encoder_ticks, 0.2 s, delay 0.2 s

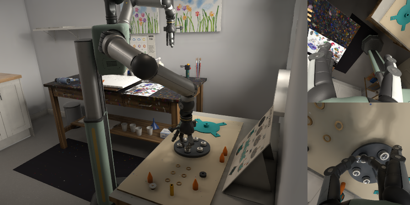R joints 72 64 -106 102 -60 -13 9, 419 -382 872, -2 3 -100, -44 90 4, 13, tips 0 -18 144, 23 86 142, 0 13 146, -23 79 145. L joints -8 134 17 114 -74 42 -140, 426 388 1310, 0 0 -100, 0 -100 0, 126, tips 0 76 145, 23 -74 147, 0 -74 147, -23 -74 147. Torso joints 878. Base. Camera 267 -1434 1491, 0 94 -33, 100 -2 -5
2864,2780,845,3209,1367,1905,2147,13,0,-18,144,23,86,142,0,13,146,-23,79,145,1957,3572,2243,3342,1209,2522,457,126,0,76,145,23,-74,147,0,-74,147,-23,-74,147,878,0,0,2048

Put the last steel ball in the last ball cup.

2846,2730,844,3183,1378,1898,2126,0,0,-17,144,23,88,141,0,12,146,-23,78,145,1959,3572,2244,3344,1209,2523,458,126,0,76,145,23,-74,147,0,-74,147,-23,-74,147,878,0,0,2048
